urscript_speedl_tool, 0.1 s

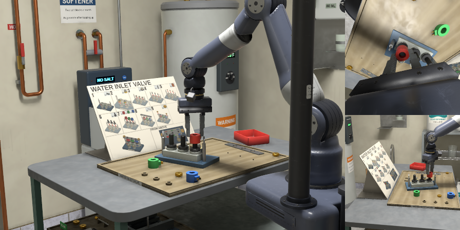R 68 380 1636, 0 100 0, -99 0 -12, 35. Base. Camera 501, 0 19 98, 100 2 0

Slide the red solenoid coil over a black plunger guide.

speedl(in_tool([-0.007, -0.001, 0.021, 0.00, 0.00, 0.00]), a=5)
rq_move(197)
set_base([0.000, 0.000, 0.00])
